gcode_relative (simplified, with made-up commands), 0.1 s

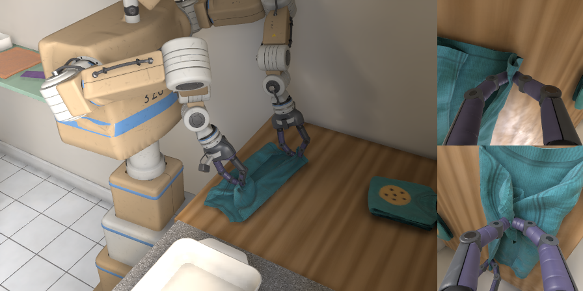R 350 -57 949, 47 16 -87, -88 15 -44, 0, tips 0 -7 146, 0 9 147. L 455 145 941, 35 0 -94, 93 13 35, 0, tips 0 9 147, 0 -7 148. Base. Camera 679 -906 1720, -34 74 -58, 91 42 0

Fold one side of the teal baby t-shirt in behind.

T1 G91 G1 X-0.3 Y0.5 Z-0.4
T2 G91 G1 X-2.3 Y0.7 Z-2.6 A-0.2 B-0.6 C0.8 S0.0
